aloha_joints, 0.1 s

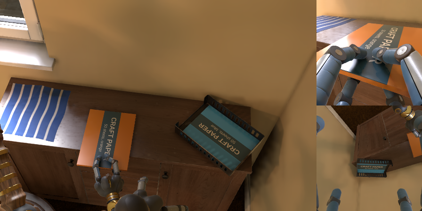R joints 32 94 -60 87 95 -100 -47, 752 -89 443, 15 31 -94, -28 92 26, 195, tips 0 -110 179, 109 0 179, 0 109 179, -109 0 179. L joints -61 69 124 79 15 83 81, 503 291 5, -40 92 -4, 64 31 71, 23, tips 0 21 179, 20 0 180, 0 -21 179, -21 0 179. Torso joints 273. Camera 768 -505 1632, -3 57 -82, 99 12 5
[-1.060, 1.208, 2.170, 1.383, 0.270, 1.445, 1.413, 0.12, 0.000, 0.021, 0.179, 0.020, 0.000, 0.180, 0.000, -0.021, 0.179, -0.021, 0.000, 0.179, 0.564, 1.635, -1.039, 1.526, 1.664, -1.753, -0.828, 1.00, 0.000, -0.110, 0.179, 0.109, 0.000, 0.179, 0.000, 0.109, 0.179, -0.109, 0.000, 0.179, 0.273]

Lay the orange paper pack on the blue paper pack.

[-1.060, 1.208, 2.170, 1.382, 0.271, 1.445, 1.413, 0.10, 0.000, 0.021, 0.179, 0.020, 0.000, 0.179, 0.000, -0.016, 0.179, -0.016, 0.000, 0.179, 0.564, 1.635, -1.039, 1.525, 1.664, -1.753, -0.829, 1.00, 0.000, -0.110, 0.179, 0.109, 0.000, 0.179, 0.000, 0.109, 0.179, -0.109, 0.000, 0.179, 0.273]
